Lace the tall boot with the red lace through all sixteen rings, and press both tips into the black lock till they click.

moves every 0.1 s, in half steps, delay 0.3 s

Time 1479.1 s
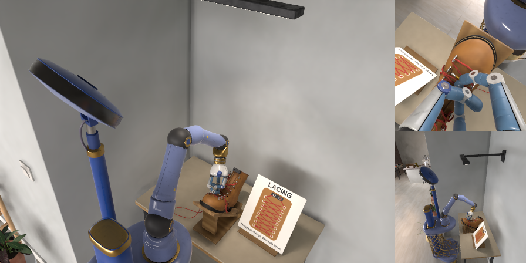C536 R530791526495585448417525550012t500527599i507503633m492501634e485697507

hold
R501504498e494502504
R504508495
R505508494
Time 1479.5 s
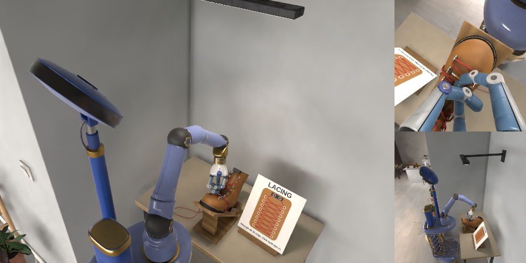C536 R530791526495585448417525550013t500527599i507503633m492501634e485697507

R505506494
hold
R501500498
hold
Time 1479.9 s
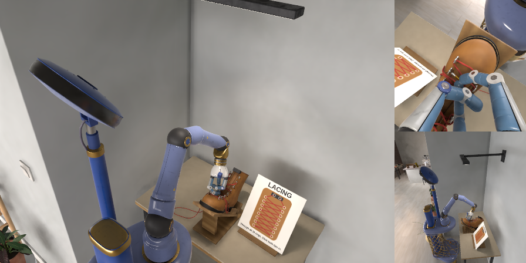C536 R530792525495585448417525550013t500527599i507503633m492501634e485697508

hold
R503500497
R507498494
R508500493
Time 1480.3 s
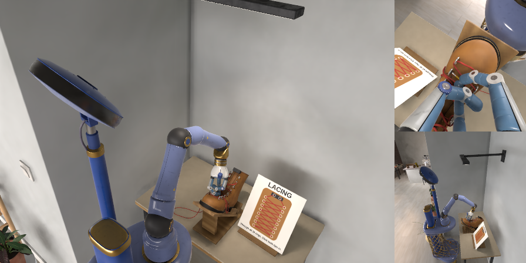C536 R531792525495585448417525550012t500527599i507503633m492501634e485697508

R507500494
R504500495
R504498495
R504498495
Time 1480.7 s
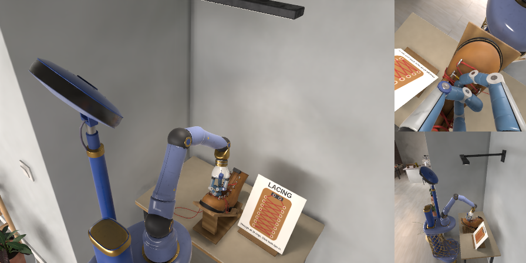C536 R532792524495585448417525550013t500527599i507503633m492501634e486697507

R504500495
R504502495
R504500495
R505498494
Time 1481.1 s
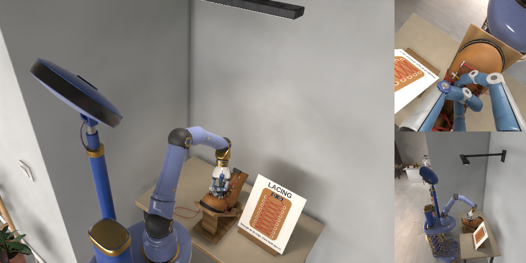C536 R533792523495585448417525550012t500527599i507503633m492501634e486697507

R506498492
R504496495
R505496498t500500499m503500499
R505496498
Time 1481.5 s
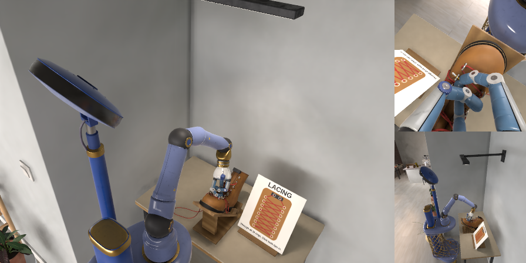C536 R534792522495586448417525550013t500527599i507504633m492502634e486697507

R505496498t500500501m503498498
hold
Rt500501502
Ri496498497
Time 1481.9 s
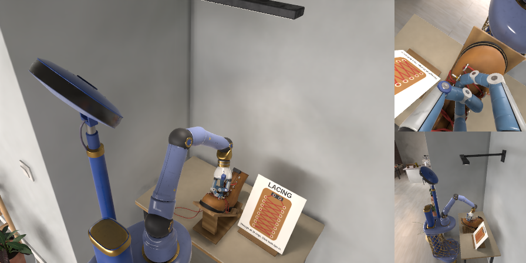C536 R534792522495585448417525550014t500527598i507504634m491504634e487697507

Rt500500498i496499497
Rt500499499
Rm504497497
Rt500499499
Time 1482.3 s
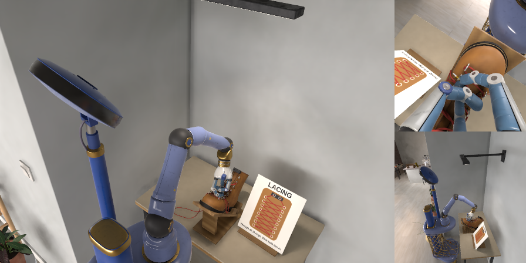C536 R535791522495585448417525550014t500528599i507505634m491503635e487697507

R501498498t500500499i498499498m503498498
Ri499500500m501500500
Rt500500501i501500500m500501500
Rt500499502i502501500m499501500
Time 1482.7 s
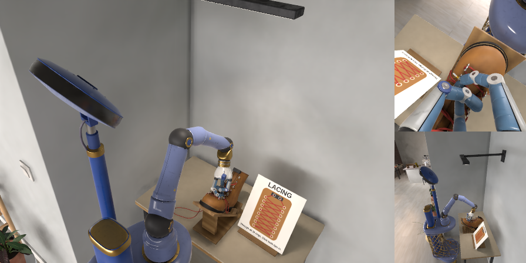C536 R535791522495585448417525550014t500527598i507505634m491503634e487697506

Rt500497502i502501500m498501500
Ri503502500m497501500
Rt500484516i507503500m495504499
Rt500470526i513506499m492506499
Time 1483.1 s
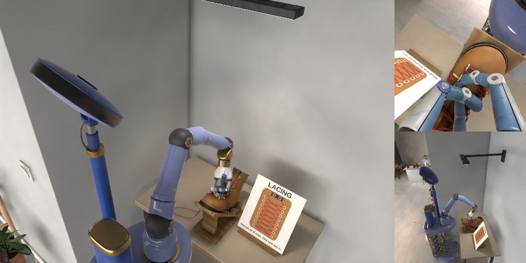C536 R535791522495585448417525550015t500525599i508506634m489504635e487697506

Rt500471525i509504499m495505499
Rt500475517i503502499m498502499
Rt500484509i498499500m501500499
Rt500489505
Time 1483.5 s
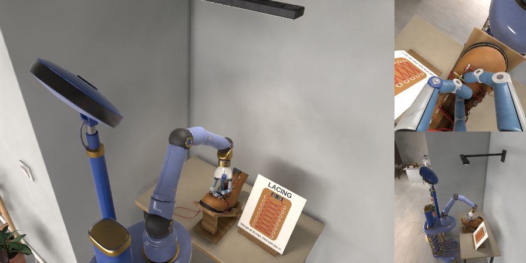C536 R535791522495585448417525550010t500501622i518510633m483509634e487697506

Rt500494503
Rt500497502i499499500
Rm501500500
R502496501
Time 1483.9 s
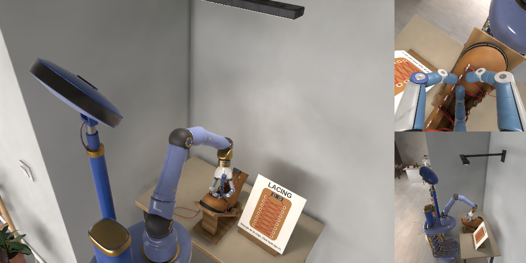C536 R535791522495585448417525550019t500484632i516509633m484509633e487697506

R501492503
R499490506
R500486509
R502482510
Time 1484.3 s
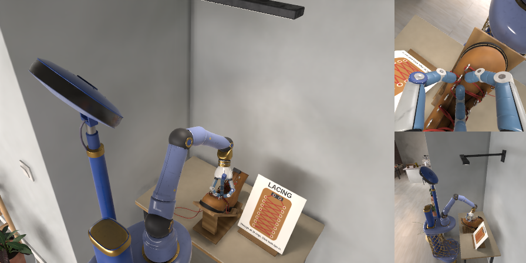C536 R535790522495585448417525550019t500483633i515509633m485509633e487697506

R502482510
R500484509
R499488508
R500492504
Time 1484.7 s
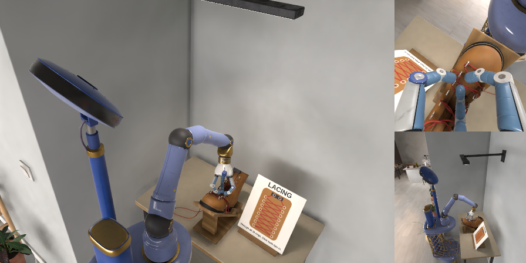C536 R535787524495585448417525550019t500483633i515509633m485509633e487697506

hold
hold
hold
R503500493517504506500
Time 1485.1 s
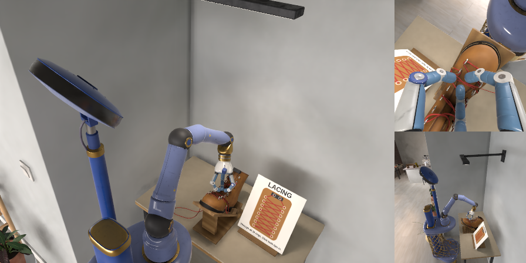C536 R535785525495585448417525550019t500483633i515509633m485509633e486697506

R508500486536510512500
R513498475557514519500
R515498472570516525500
R515498472576518526500
R518500471578520526500
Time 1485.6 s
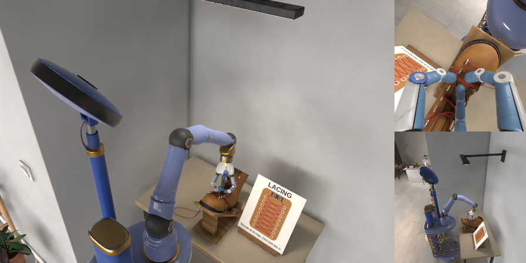C536 R536786523485594470419506558019t500483633i515509633m485509633e489691496

R515506472577520528500
R515512476576518530500e559512467
R520524480566502538500
R524538485557484548500
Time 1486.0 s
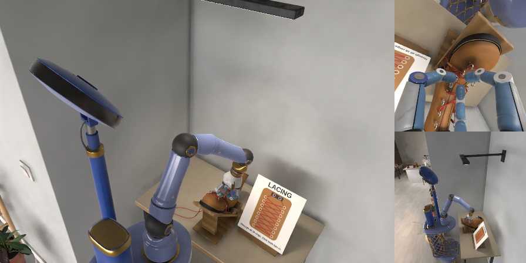C536 R538786519469593519428463559019t500483633i515509633m485509633e495687480

R526552490554472555500
R521558492552468556500e659644484
R513548495541474545500e620628466
R509532495528484530500e575592466
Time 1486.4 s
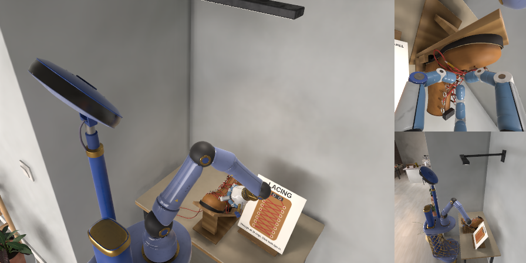C536 R542791516443562554445423532019t500483633i515509633m485509633e521703480

R501516498514492517500e536550479
hold
hold
hold
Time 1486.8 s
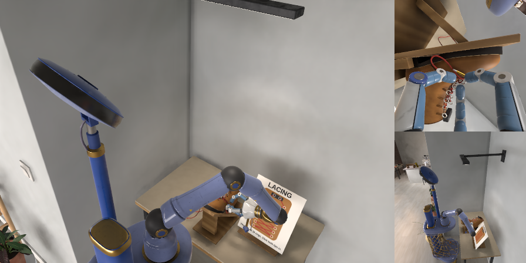C536 R544799515420528554468405501019t500483633i515509633m485509633e539723474

Rt500504504
Rt500506501
Rt500510495
Rt500510495
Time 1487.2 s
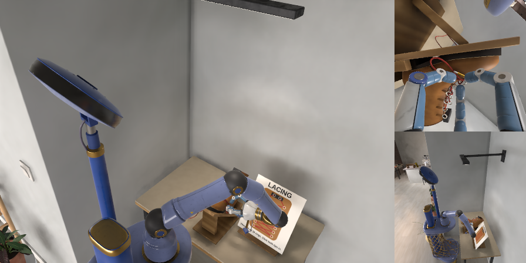C536 R544799515420527554468405501018t500483634i515509633m485509633e539723474

Rt500510495
Rt500509494
Rt500509494
Rt500509494
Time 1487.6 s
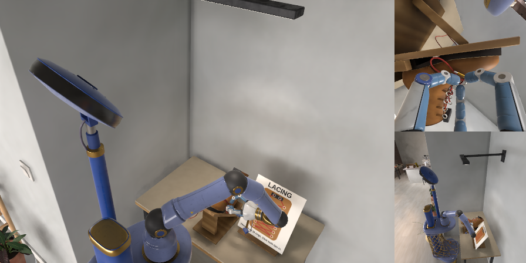C536 R544799515420527554468405501012t500494630i515509633m485509633e539723474

Rt500509493
Rt500508493
Rt500508493
Rt500508492
